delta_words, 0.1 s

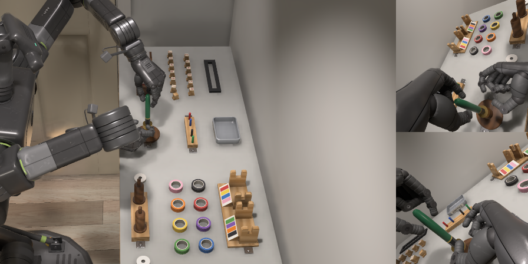R -88 1266 1393, 43 26 86, 89 0 -45, 15, tips 17 26 106, 18 68 108, 6 44 74, -10 40 66, -21 39 60. L -77 1198 1423, -1 100 0, -80 -1 61, 13, tips 15 -27 125, 16 -67 126, 7 -44 66, -10 -41 59, -22 -42 53. Base. Camera 1343, 4 68 73, 100 -6 0

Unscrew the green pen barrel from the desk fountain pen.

R right 0 close 1t500500500i499500500m500500500r500500500l501501500 L down 1 away 1 cw 24 open 2t500501500i499500500m499499504r500501505l501503504 B500500500
